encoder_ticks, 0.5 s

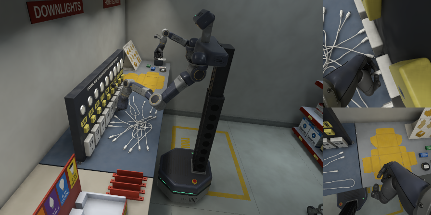R joints 92 88 -68 101 97 -100 54, 356 -386 302, -27 51 -82, 69 -49 -53, 10, tips 17 29 106, 18 65 108, 6 43 75, -10 41 66, -21 39 59. L joints 17 51 -66 64 30 -81 143, 614 96 37, 38 -49 -78, 2 -84 53, 0, tips 15 -38 105, 18 -58 108, 7 -45 63, -10 -43 56, -22 -42 51. Torso joints 644. Base. Camera 227 1400 850, 3 -86 -50, -99 -8 8
3096,3053,1276,3196,3153,915,2662,10,17,29,106,18,65,108,6,43,75,-10,41,66,-21,39,59,2242,2633,1293,2772,2384,1127,3675,0,15,-38,105,18,-58,108,7,-45,63,-10,-43,56,-22,-42,51,644,0,0,2048

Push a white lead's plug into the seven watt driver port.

3098,3052,1277,3198,3153,915,2661,9,18,30,106,17,65,108,6,43,74,-10,40,66,-21,39,59,2248,2629,1292,2783,2376,1129,3675,4,15,-33,105,18,-61,108,7,-44,63,-11,-43,56,-21,-41,52,644,0,0,2048
